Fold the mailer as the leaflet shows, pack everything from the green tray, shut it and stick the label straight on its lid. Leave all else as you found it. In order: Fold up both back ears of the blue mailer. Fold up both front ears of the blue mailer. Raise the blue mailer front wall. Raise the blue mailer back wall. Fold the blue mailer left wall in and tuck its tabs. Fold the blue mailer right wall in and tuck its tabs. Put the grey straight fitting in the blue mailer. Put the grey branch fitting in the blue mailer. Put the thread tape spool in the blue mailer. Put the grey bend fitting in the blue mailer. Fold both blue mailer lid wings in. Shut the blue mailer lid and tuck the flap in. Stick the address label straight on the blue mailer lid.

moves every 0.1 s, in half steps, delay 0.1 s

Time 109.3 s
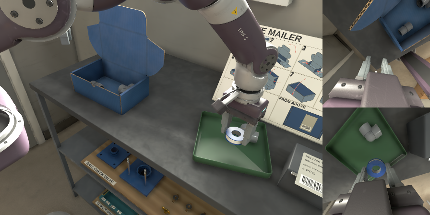C538 R559603360506600502571496429053e504503338 L420584458499600501511501401034e392479416

R403486560499492504500
R402486558499492504500
R403486560501492504500
R405486560501492504500
R403486560499494504500
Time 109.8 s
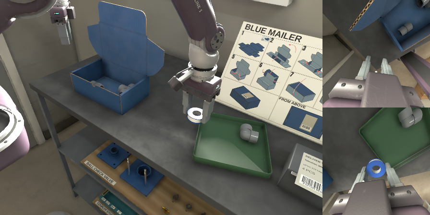C538 R533600376504600501576498435053e492491348 L420584458499600501511501401034e392479416

R403486560499494502500
R403486560499492502500
R404486558501492504500
R404486558501492504500
R405488560499494504500
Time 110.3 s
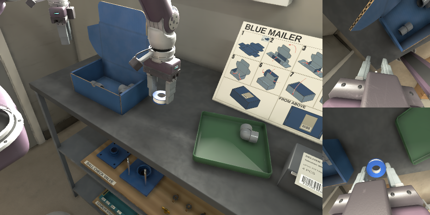C538 R508597392502600500580498440053e477486358 L420584459499600501511501401034e392479416

R407492561499496504500
R408494563
R406496564502498501500
R406498564
R409504563
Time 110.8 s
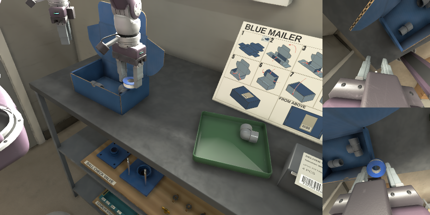C538 R483595409500600499582499443053e463485367 L420584459499600501511501401034e392479416

R420530556
R433560544
R459584526
R482594509
R496580501502500499500
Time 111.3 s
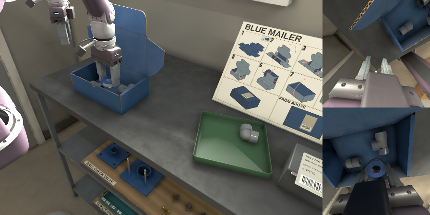C538 R464607422500600499582500443053e453496378 L420584459499600501511501401034e392479416

R499556498
R499528496
R499508496502500499517
hold
R499498498
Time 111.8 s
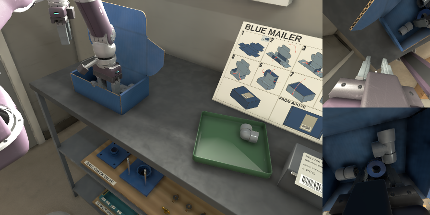C538 R463620422500600500582500443069e454506382 L420584459499600501511501401034e392479416

hold
hold
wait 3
R503500497
hold
hold
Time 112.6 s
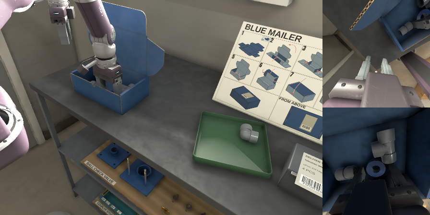C538 R463620422500600500582500443070e454506382 L420584459499600501511501401034e392479416

hold
R499454498
R501408496
R504392493
R511400489498502501500
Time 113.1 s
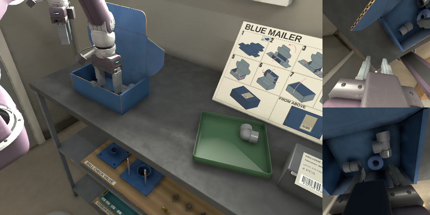C538 R464608422500600501582500443070e453498379 L420584459499600501511501401034e392479416

R534424474500514500500
R557454457502526499500
R574480446504534499500
R583494441503536497500
R589500440503536497500
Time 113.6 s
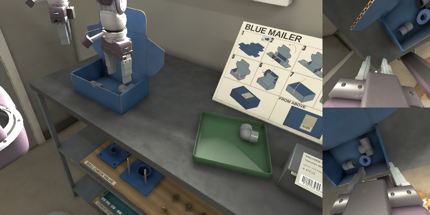C538 R477594413501600503569501428070e458485369 L420584459499600501511501401034e392479416

R592502443505536496500
R594504451505536496500
R596506457503536497500
R597510461503536497500
R599510462505536496500
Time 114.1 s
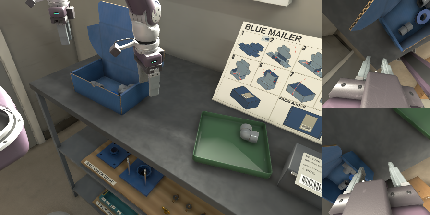C538 R503596400504600506542504409070e472485360 L420584459499600501511501401034e392479416

R600510464505536495500
R600510464505536495500
R600510464505538496500
R600510464505538496500
R601510466505536495500
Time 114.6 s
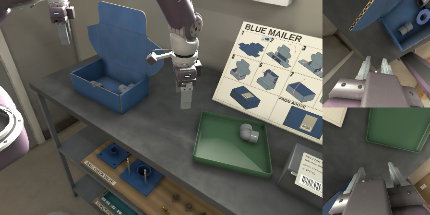C538 R530599391509599509509508401070e486491354 L420584459499600501511501401034e392479416

R601510466505536495500
R601510466505536495500
R600508464505536496500
R600508464505536496500
R599510466505536495500
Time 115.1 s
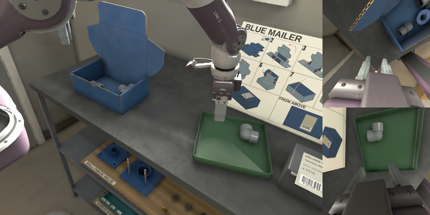C538 R558602382514599509476513404070e499503348 L420584458499600501511501401034e392479416

R593510468503534495500
R581508471503530495500
R555504481503520497500
R528500490503510497500
R511498495501504498500
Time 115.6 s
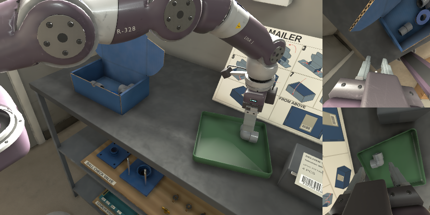C538 R578604375518598508453516413070e509520343 L420584458499600501511501401034e392479416

R501498498499502498500
hold
hold
hold
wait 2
R494496502
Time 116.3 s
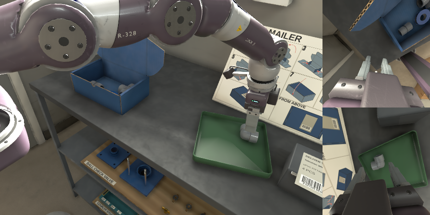C538 R579604375519598508452516414070e509522343 L420584458499600501511501401034e392479416

hold
hold
hold
R498532499501496496503
R498564501502492493500
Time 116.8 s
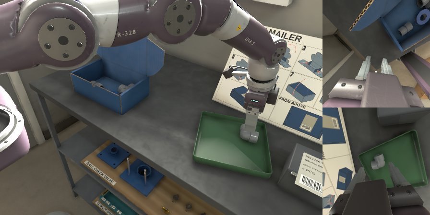C538 R579605375520598508453517414070e509522343 L420584458499600501511501401034e392479416

R501568502500494494500
R505552503
R505528503
R500506500
hold
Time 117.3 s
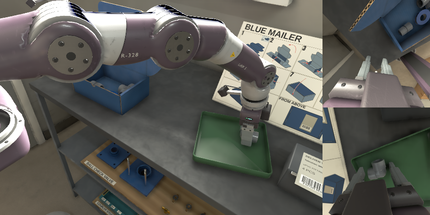C538 R580618376522597509456518412073e510533344 L420584458499600501511501401034e392479416

hold
hold
R498498499500498500495
hold
R498496499500500500495
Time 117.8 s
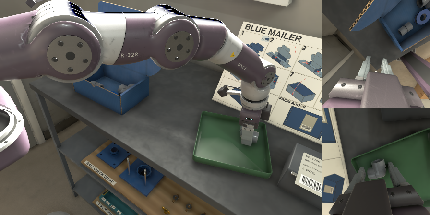C538 R580619376522597509457518412068e510533344 L420584458499600501511501401034e392479416

hold
R496498499502500499495
hold
R498496499500500500495
R498496501
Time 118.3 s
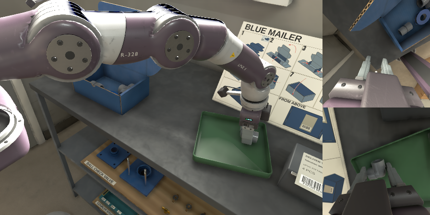C538 R580619375522597510457519412053e510532344 L420584458499600501511501401034e392479416

R498496501500500500495
hold
hold
hold
R494452500
R488410503500498500500
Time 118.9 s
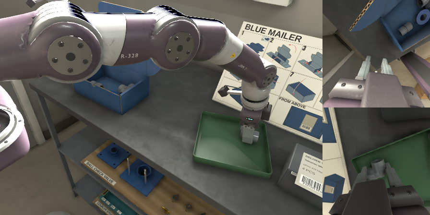C538 R580618376522597510457519412053e510533344 L420584458499600501511501401034e392479416

R470412511498488501500
R449442518494476502500
R436466524493468504500
R429482528493464506500
R426488531495462504500
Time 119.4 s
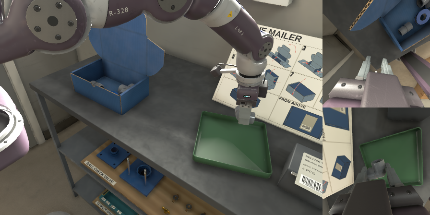C538 R571602379520597510470516406053e505512345 L420584458499600501511501401034e392479416

R425488529495462504500
R423486530493462504500
R423488530493462504500
R425490529493462504500
R427488529495462505500
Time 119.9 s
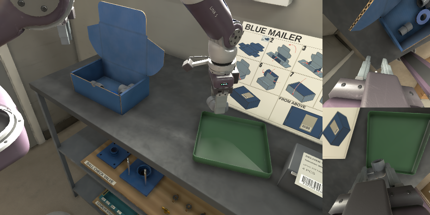C538 R552599387514599510505509401053e497501350 L420584458499600501511501401034e392479416

R427488529495462505500
R425488529493462504500e472474526 Le501504502
R425488529493462504500
R425490529493462504500
R428488531495462504500
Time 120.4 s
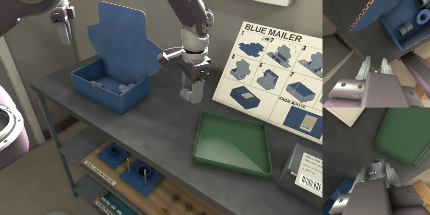C538 R532597395507599508539504408053e489494356 L420584458499600501511501401034e392479415

R427488529495464504500
R427490529493464504500
R428490531493462504500
R430490532495462504500
R429490534495464504500
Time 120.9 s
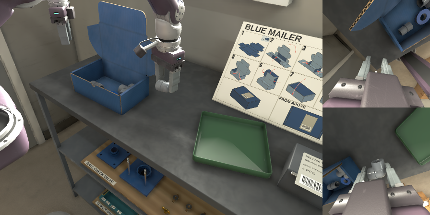C538 R513595404503600503568500427053e479490362 L420584459499600501511501401034e392479415

R426492539497474503500
R422494547497484503500
R418496554499492502500
R413498562
R415498567
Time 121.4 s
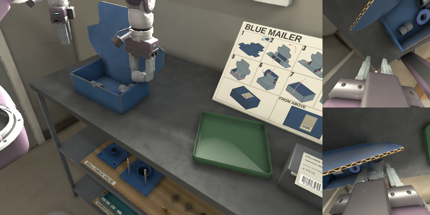C538 R492593416500600499582499443053e467490370 L420584459499600501511501401034e392479415

R415498567
R415500567
R417506567
R427530558
R442556545
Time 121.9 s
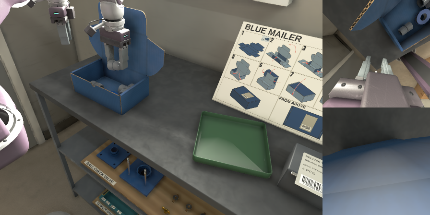C538 R468594434500600499582499443053e454496379 L420584459499600501511501401034e392479415

R464580529
R486592510
R500580500
R503556497
R501526498
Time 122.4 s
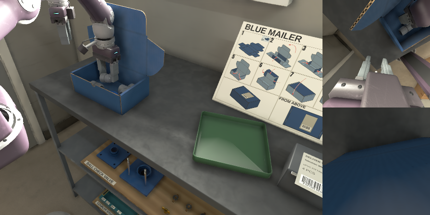C538 R459614441500600499582500443053e450514387 L420584459499600501511501401034e392479415

R501508496502500499517
hold
hold
hold
hold
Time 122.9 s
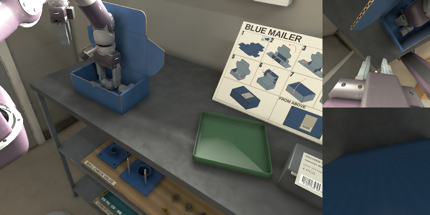C538 R459618441500600500582500443070e450516388 L420584459499600501511501401034e392479415

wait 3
R501498496
hold
R501500498
hold
R501498498
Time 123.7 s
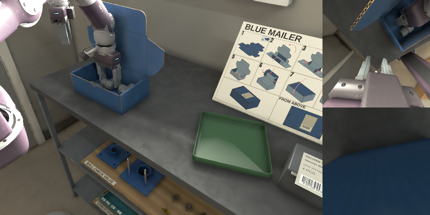C538 R460618441500600500582500443070e451516388 L420584459499600501511501401034e392479415

R501490496 L502498499500502500506
R495452491 L510494512502516499500
R494412485 L516490527504530499500
R495396474 L519488532506536498500
R501400465498496501500 L519488532508538498500
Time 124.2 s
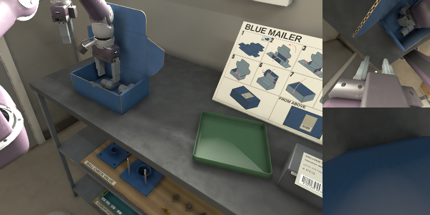C538 R459608440500600501582500443070e450508385 L422583462499600502499502400040e393480417

R514422453496482501500 L521488531508538498500
R526446445494468502500 L522488533506538498500
R537462438494462502500 L522488533506538498500
R542468434494462502500 L520488536506536498500
R544470436494462500500 L520488534506536498500
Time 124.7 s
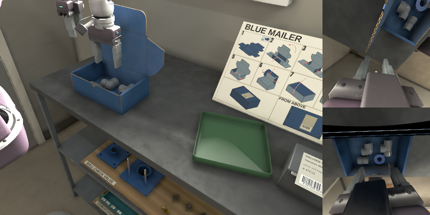C538 R464590428500600498592500461070e452489375 L427580472502600507464507407040e394484420

R549472437494462500500 L519488530508534498500
R552474442494462500500 L511492518506522498500
R556476447496462499470
R559478452497462497500
R561480458498462494500
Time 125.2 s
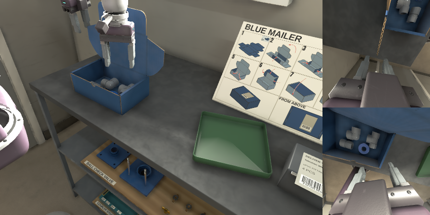C538 R478583413501600495600499495053e458481365 L431579478505599509443511418040e395487422

R565484463498462494500
R566486469498462494500
R566486475498462494500
R566488484498462494500
R559492496501464496500
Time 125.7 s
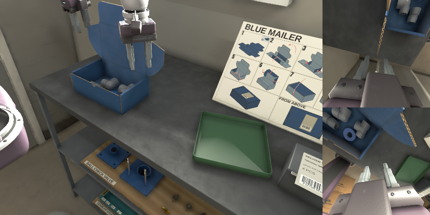C538 R496579404507600496595494530040e464478359 L431579478505599510444511418040e395487422

R552494508503462497500
R545496521506462498500
R542498530506464500500
R537500537506464500500
R537502542507464502500
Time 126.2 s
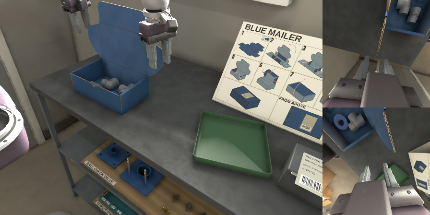C538 R510578408509600502579492561040e471481359 L431578478505599510444511418040e395487422

R534502538507468502500
R526500532504472501500
R516498520504482499500
R509500510504490499500
R503498503
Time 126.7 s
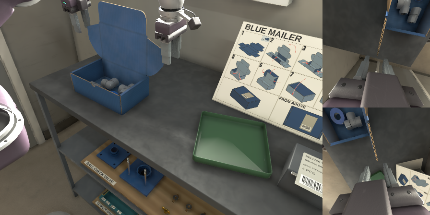C538 R518578417506599508559490580040e477489363 L431579478505599510444511418040e395486422

hold
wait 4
R498498499
L499496498
hold
hold
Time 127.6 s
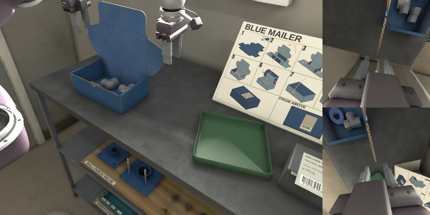C538 R518578418506599509558489581040e477489363 L431578478505599510444511418040e395487422

hold
R482498509 L514498484
R464498520 L531498469
R457498524 L536500465
R458498522500500500478 L532500466500500500478
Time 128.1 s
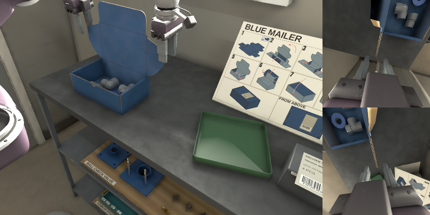C538 R513578421507599509558489581040e475489364 L435578474505599510443511418040e397486420

R468500505 L513498472
R479500485 L495498476
R489498484 L491498484
R496498493
hold
